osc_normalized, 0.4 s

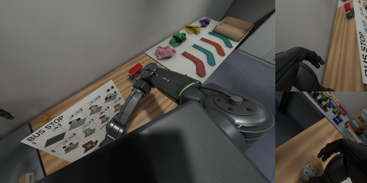R 162 111 56, 0 0 -100, -36 93 0, 44, tips 13 11 105, 20 68 105, 6 67 105, -8 34 56, -18 33 50. L 379 382 316, 0 0 -100, -83 56 0, 55, tips 13 -5 104, 20 -73 106, 5 -73 106, -8 -34 55, -17 -33 50. Base. Camera 112 -28 659, 45 -23 -86, -45 -90 0

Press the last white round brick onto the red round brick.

[0.004, -0.009, -0.143, 0.000, 0.000, 0.000, -0.08, 0.000, 0.000, 0.000, 0.000, 0.000, 0.000, 0.000, 0.000, 0.000, 0.000, 0.000, 0.000, 0.000, 0.000, 0.000, 0.000, 0.000, 0.000, 0.000, 0.000, 0.000, -0.38, 0.000, 0.000, 0.000, 0.000, 0.000, 0.000, 0.000, 0.000, 0.000, 0.000, 0.000, 0.000, 0.000, 0.000, 0.000, 0.000, 0.000, 0.000]
